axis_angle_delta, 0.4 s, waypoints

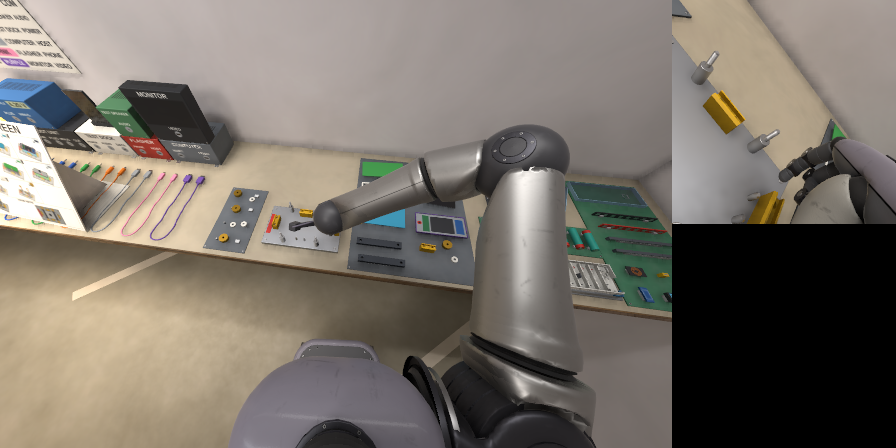R 465 29 49, 0 0 -100, 100 -7 0, 33, tips 13 8 105, 13 71 105, 6 37 62, -8 34 56. Base. Head 2 58. Camera 120 2 598, 53 2 -85, 4 -100 0

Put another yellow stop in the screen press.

position: 0.1 -1.4 0.2; rotation: 0.04 -0.10 0.99 3.5; gripper: 3.5; thumb: 0.0 -0.1 0.0; index: 0.0 0.1 0.0; middle: 0.0 0.0 0.0; ring: 0.0 0.0 0.0
